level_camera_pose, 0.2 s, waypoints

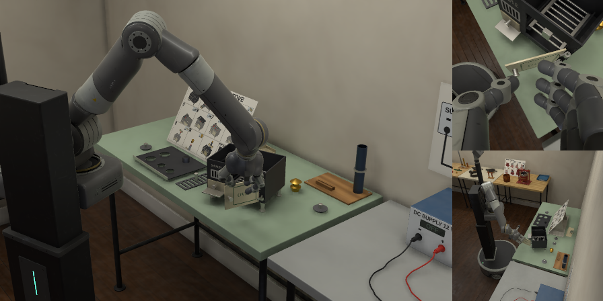R 45 886 1736, -8 82 56, 99 1 13, 25, tips 0 -26 176, 30 24 178, 0 23 178, -30 23 178. Base. Camera 1057, 0 41 91, 100 0 0
R511722684492582556599501513025t500500500i500500500m500500500r500500500 B500500500

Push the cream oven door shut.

R511727683487581557598500522026i500499500
